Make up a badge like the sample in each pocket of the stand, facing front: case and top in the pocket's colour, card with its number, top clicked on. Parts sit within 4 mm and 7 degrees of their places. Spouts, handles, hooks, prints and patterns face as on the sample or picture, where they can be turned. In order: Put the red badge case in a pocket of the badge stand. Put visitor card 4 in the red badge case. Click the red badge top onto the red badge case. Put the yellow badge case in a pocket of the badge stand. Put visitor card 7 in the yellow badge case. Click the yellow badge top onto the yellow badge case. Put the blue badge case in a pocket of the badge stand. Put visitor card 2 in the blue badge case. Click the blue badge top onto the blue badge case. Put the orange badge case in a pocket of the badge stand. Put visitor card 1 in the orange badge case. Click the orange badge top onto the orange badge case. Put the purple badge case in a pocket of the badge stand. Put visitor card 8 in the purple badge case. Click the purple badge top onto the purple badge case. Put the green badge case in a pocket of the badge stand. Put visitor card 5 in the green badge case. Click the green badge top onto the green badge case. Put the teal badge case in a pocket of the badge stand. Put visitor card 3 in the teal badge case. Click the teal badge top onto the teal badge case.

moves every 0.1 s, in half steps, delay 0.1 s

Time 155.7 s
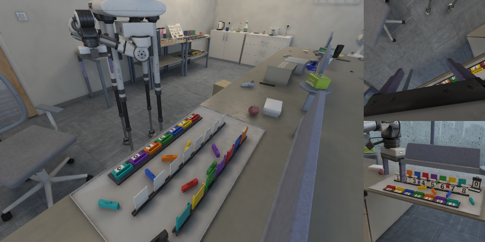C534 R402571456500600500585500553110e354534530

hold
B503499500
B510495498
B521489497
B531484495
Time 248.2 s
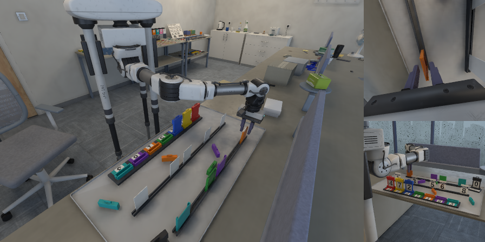C534 R583627417500600500421500561024e493567405

Re500502500
hold
hold
hold
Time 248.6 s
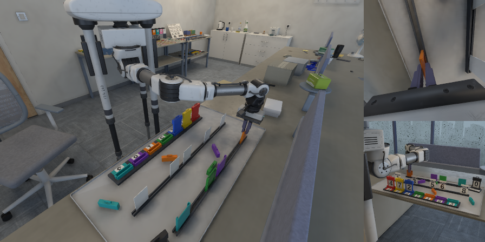C534 R583627417500600500421500561007e493567405

R500488500500500500497
R500474500
R494454499
R484438496
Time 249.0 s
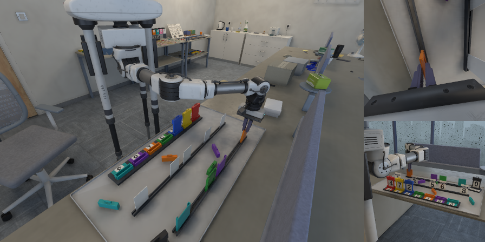C534 R583622417500600500421500561007e493565405

R459430490
R433434486e440462459
R412448483e421468450
R402460481e409482450
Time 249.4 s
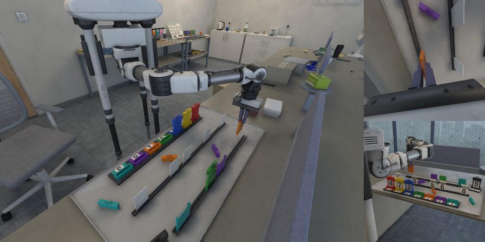C534 R570608414501600500421501561007e481558397

R396474479e406488455
R394482479e401492460
R392488480e399498466
R394492481e398502472
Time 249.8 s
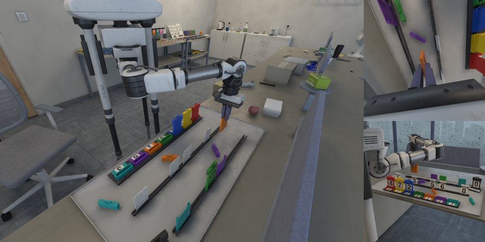C534 R547603409501600499421501561007e459556388

R392498478e394502479
R392500478e395506485
R392504480e389508492
R392506480502500500500e391512499
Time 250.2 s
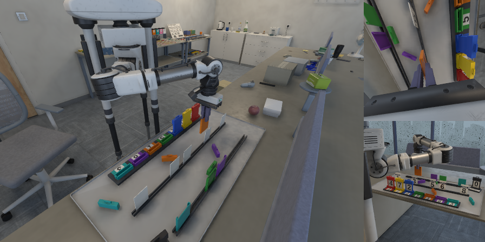C534 R524603405501600499421501561007e436557385

R392508478e389512507
R394512479
R394516479
R394516479
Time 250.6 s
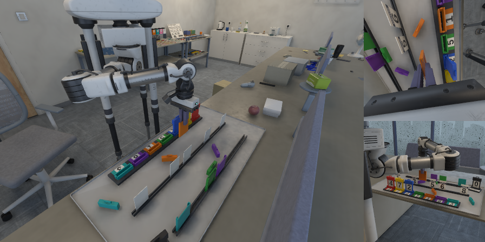C534 R500606400501600500421501561007e411561387

R396522479e392518538
R400526480
R412532483
R429538487
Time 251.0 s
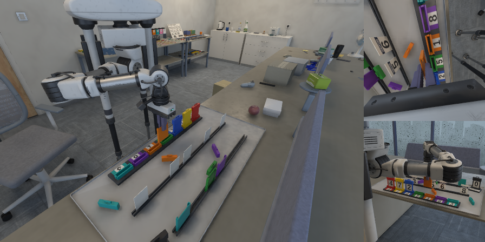C534 R479611396501600500421501561007e389566397

R459536492
R484528498
R498516500
hold
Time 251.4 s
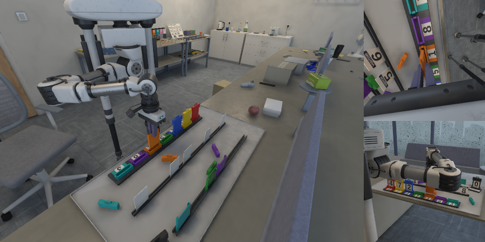C534 R473617395500600500421500561007e384571400

R500500500
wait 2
R498508500
R498516501e495504503
R498522501e497506503
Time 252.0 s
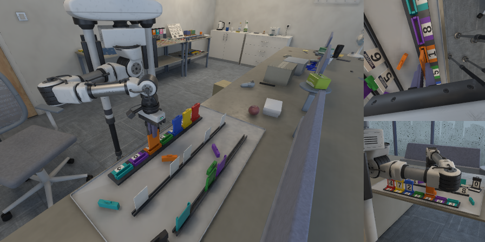C534 R473619395500600500421500561007e383571401

R500524500e495512503
R500524500e495514503
R500520500e498510501
R500510500e496504501
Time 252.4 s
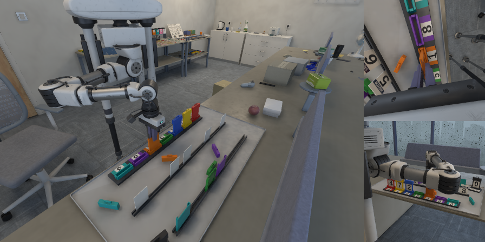C534 R473624395500600500421500561007e383574401

Re500500500
R500502500
hold
R500502500500500498519
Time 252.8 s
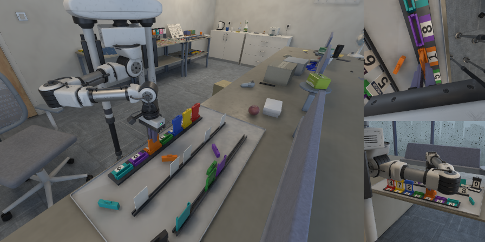C534 R473624395500600500421500561007e383573401

hold
hold
hold
hold
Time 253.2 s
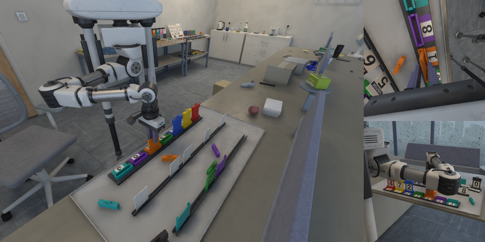C534 R473625395501600500421501561026e382574401

hold
R500498500
R500488500
R502478500
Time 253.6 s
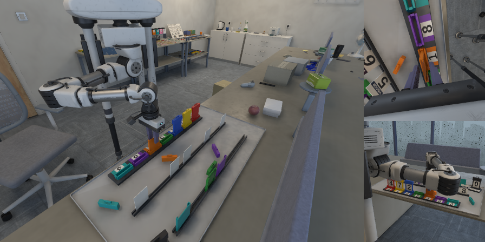C534 R473624395501600500421501561026e382574401

R511466507
R523460514
R549466528e551474467
R573478540
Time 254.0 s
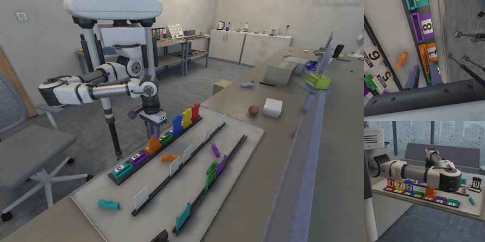C534 R477617397501600500421501561026e388569397

R585486547
R588490552e605484455
R590492552500500500500e610482462
R590494552e612486469
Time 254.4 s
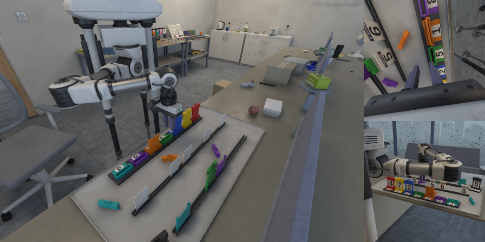C534 R495614408500600500421501561026e410566388

R590496552500500500500e612488479
R590498552e612486486
R591496550
R591496550
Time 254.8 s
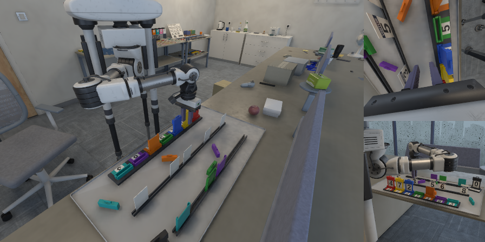C534 R515613419500600500421500561026e435563384

R588500552
R588500552500500500500e605494515
R590500552e606490523
R590502552e604492531
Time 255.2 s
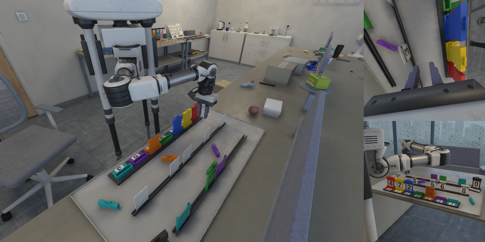C534 R535612431500600500421500561026e459562387

R591504550e598496536
R589504550e590498538
R580508546e581500540
R567514538
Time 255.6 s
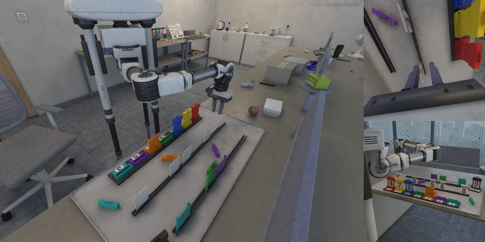C534 R554613442500600500421500561026e479561396

R542518522
R518518510
R503510503
R500504500
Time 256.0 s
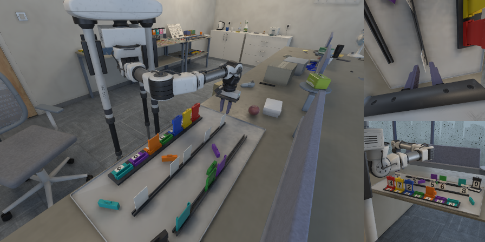C534 R562617446500600500421500561026e485563399

hold
hold
hold
R500510500
R500520498
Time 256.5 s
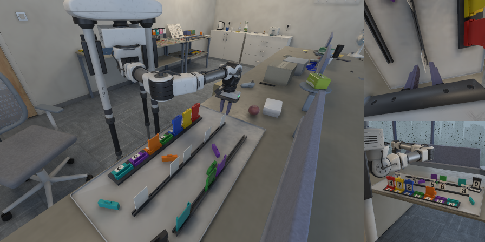C534 R562617446500600500421500561026e485564399

R500526498
R498524500500500500474
R498516500
R500508500
